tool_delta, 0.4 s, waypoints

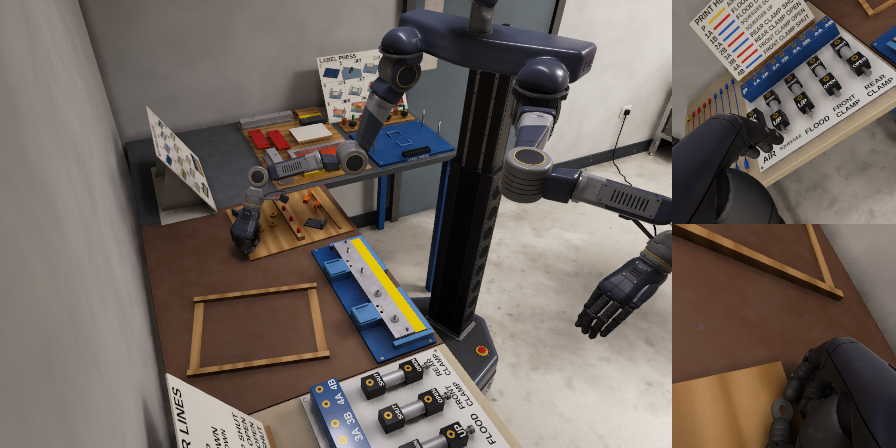R -278 1010 1206, 0 100 0, -37 0 -93, 8, tips 18 30 106, 18 62 107, 6 44 73, -10 40 66, -21 40 59. L 530 740 677, 0 100 0, 91 0 42, 96, tips 15 12 123, 21 -106 124, 4 -106 125, -13 -107 122, -28 -104 102. Base. Camera 1014, -1 60 80, 100 1 0

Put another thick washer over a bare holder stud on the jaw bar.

R500500501500500500492t500504499i501495499m500500496r500500496l500500497 L500500500500500500500 B500500500
